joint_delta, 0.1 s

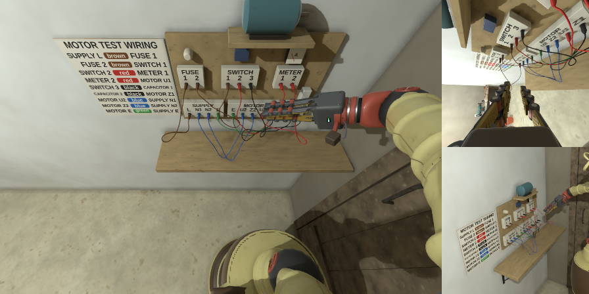R joints 36 -25 22 115 64 85 -38, 428 20 380, 46 77 -44, 2 -51 -86, 25. Torso joints 122. Base. Camera 44 189 744, 59 -3 -81, -4 -100 0

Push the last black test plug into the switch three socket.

R504497498503493510502500 B500500500
